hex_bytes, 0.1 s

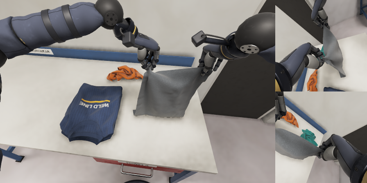R 238 302 366, 1 100 5, 12 -5 99, 0, tips 12 37 125, 21 51 126, 4 51 126, -13 47 122, -28 49 109. L 40 300 390, 5 100 3, -94 5 -33, 0, tips 16 -43 123, 22 -59 127, 4 -56 125, -12 -50 122, -27 -53 110. Base. Head 6 49. Camera 1474, 0 75 66, 100 0 0

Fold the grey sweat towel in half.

80879283E800800800FFF80080080080080080080080080080080080080080080085D83B846800800800FFF800800800800800800800800800800800800800800800800800800800800
